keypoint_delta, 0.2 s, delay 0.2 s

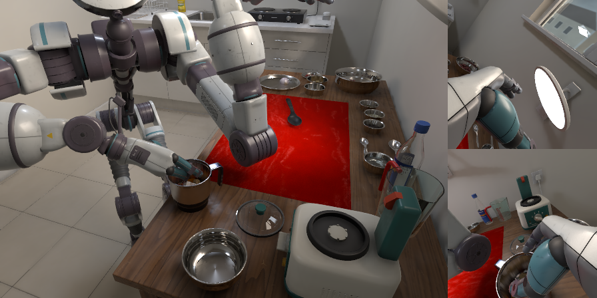R -107 455 609, 51 67 54, 73 0 -68, 42, tips 21 15 153, 21 101 155, 9 54 92. L 238 81 812, 80 23 -56, -57 0 -82, 119, tips 21 13 152, 30 -130 154, 6 -130 154. Camera 595, -1 55 83, 100 2 0

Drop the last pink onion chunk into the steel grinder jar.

R500500500482500517518500483t500481500i500518500m500500500
